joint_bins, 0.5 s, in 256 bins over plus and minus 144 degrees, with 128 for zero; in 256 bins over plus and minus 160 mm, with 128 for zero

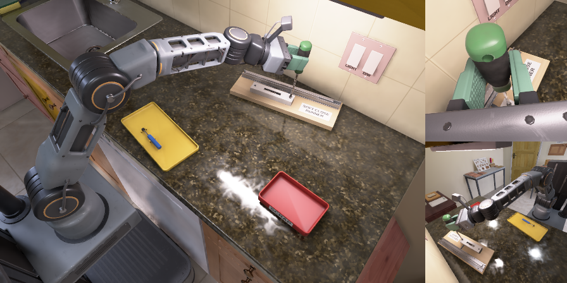R joints 14 34 71 99 -28 91, 712 -252 184, 69 -65 -30, -69 -72 -1, 30. Torso joints 404. Base. Camera 91 -520 686, 42 42 -80, 67 -74 -3

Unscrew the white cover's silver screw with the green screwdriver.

139 127 129 114 172 128 1 128 128 128 128
